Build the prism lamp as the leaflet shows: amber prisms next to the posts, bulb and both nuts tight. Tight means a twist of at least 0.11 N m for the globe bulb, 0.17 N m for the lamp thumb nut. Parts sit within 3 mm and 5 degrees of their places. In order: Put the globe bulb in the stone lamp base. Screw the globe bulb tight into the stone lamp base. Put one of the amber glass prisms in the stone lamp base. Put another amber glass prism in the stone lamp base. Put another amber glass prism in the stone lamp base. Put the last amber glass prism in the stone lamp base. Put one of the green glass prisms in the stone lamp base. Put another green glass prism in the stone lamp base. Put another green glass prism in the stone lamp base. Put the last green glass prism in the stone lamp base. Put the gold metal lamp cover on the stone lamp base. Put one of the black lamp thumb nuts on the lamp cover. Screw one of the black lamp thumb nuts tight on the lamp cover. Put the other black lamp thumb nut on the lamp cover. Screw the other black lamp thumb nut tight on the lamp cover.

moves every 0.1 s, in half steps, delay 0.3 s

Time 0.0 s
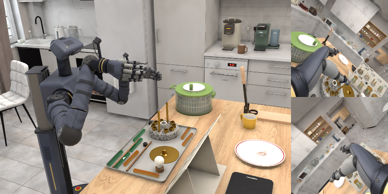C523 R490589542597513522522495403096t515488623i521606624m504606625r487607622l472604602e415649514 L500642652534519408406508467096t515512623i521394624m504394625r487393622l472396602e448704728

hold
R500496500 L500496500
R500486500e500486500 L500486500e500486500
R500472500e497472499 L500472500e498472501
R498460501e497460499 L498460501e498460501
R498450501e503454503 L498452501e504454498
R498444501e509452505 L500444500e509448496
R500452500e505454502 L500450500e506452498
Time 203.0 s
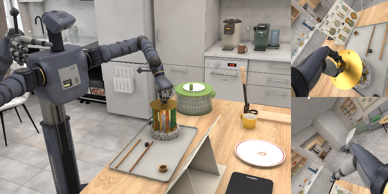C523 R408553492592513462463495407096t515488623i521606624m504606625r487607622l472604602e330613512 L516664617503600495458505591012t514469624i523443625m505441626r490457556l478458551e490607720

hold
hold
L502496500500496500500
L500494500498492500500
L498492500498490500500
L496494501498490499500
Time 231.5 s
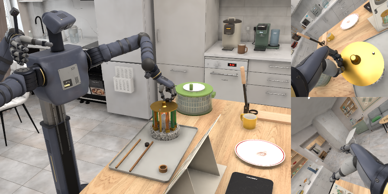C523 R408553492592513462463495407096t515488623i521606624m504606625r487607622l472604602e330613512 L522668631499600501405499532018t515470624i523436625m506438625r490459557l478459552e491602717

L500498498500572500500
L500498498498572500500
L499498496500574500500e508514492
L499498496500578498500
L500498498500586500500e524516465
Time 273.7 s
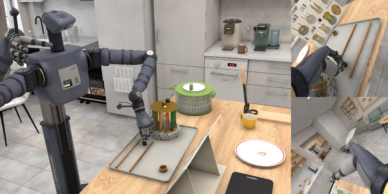C523 R408553491592513462463495407096t515488623i521606624m504606625r487607622l472604602e330613512 L486703591500600500457500590016t515469624i524437626m506438625r490460566l478461560e500622683

L500494498500516500500
hold
hold
hold
hold
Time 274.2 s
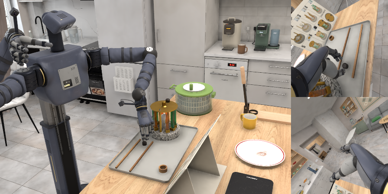C523 R408553491592513462463495407096t515488623i521606624m504606625r487607622l472604602e330613512 L487701590500600500473500596033t515477624i524429626m506429625r490460566l478461560e501616683

hold
L500516498
L499532496
L499536496
L500532498
L500526500
L500520500
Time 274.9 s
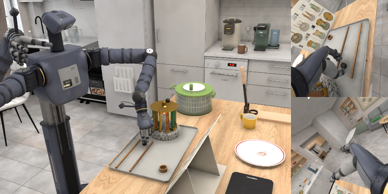C523 R408553492592513462463495407096t515488623i521606624m504606625r487607622l472604602e330613512 L486705589500600500473500596033t515478624i524429626m506429625r490460566l478461560e501618682

L500510500
hold
L500500500
hold
Lt500496500i500505500m500504500
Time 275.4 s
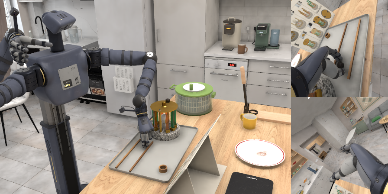C523 R408553492592513462463495407096t515488623i521606624m504606625r487607622l472604602e330613512 L486710589500600500473500596033t515478624i524429626m506429625r490460566l478461560e500623680

Lt500495500i500506500m500505500
Li500506500m500505500
Lt500496500i500506500m500505500
Lt500497500i500506500m500505500
Lt500497500i500506500m500505500
Lt500501500i500507499m500500499
Li500506500
Lt500499500i500503500m500501500
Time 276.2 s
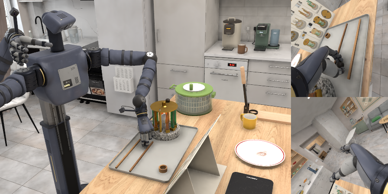C523 R408553491592513462463495407096t515488623i521606624m504606625r487607622l472604602e330613512 L486710589500600500473500596020t515472624i524437626m506436626r490460566l478461560e500623680

Lt501493498i499501499m500504499r500500499
Lt501489498i499503498m500506499r500500497l500500497
Lt501489497i499504498m499506498l501500497
L500496500i499505498r500500497
L500478500t500491498r500500497l501499498
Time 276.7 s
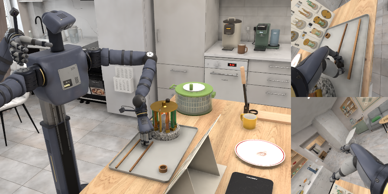C523 R408553491592513462463495407096t515488623i521606624m504606625r487607622l472604602e330613512 L486710589500600500473500596018t515473624i524443626m507437625r490460566l478461560e500623680

L500458500500492500500m500506498l501500498
L502440501500470500500i499504499r500500497l500500498e502476508
L503430503500448500500r500500497l500500498e500484502
L505426503500432500500e501484489
L505428503500426500500r500499497l500499498e502482475
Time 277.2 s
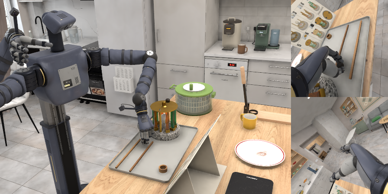C523 R408553491592513462463495407096t515488623i521606624m504606625r487607622l472604602e330613512 L487706589500600500471500596015t515471624i524444625m506438625r490460561l479460556e500621681

L505430503500426500500e500480459
L505428503502426500500
L505430503502424500500r499499499l500499498
L503430503502424500500
L505430503502426500500e490470436
